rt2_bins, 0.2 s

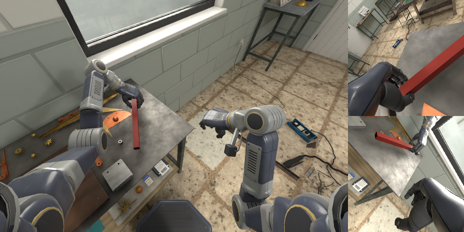R 402 -144 135, 16 -12 -98, 60 80 0, 32, tips 15 12 125, 15 75 125, 6 44 74, -10 40 66, -21 39 60. L 596 204 63, 0 1 -100, -5 100 1, 19, tips 17 -30 124, 20 -65 126, 3 -63 125, -12 -62 121, -28 -60 110. Base. Head 0 53. Camera 109 1 622, 60 0 -80, 0 -100 0

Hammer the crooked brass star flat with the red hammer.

0 142 168 128 122 119 175 210 128 134 127 128 123 127 128 128 127 128 128 127 128 128 127 146 160 132 128 127 174 245 128 128 128 128 128 128 128 128 128 128 128 128 128 128 128 128 128 128 128 128
